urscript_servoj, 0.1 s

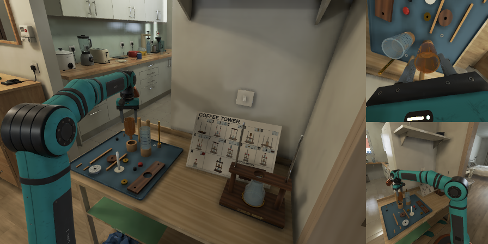R joints 5 7 89 0 84 -15, 733 -54 204, 0 1 -100, -18 98 1, 57. Base. Camera -217 -338 676, 90 -1 -44, 1 -100 4
servoj([0.0824, 0.1281, 1.5467, 0.0064, 1.4662, -0.2618])
rq_move(122)
set_base([0.000, 0.000, 0.0000])

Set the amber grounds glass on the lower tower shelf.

servoj([0.1272, 0.0525, 1.5969, 0.0254, 1.5139, -0.3074])
rq_move(146)
set_base([0.000, 0.000, 0.0001])
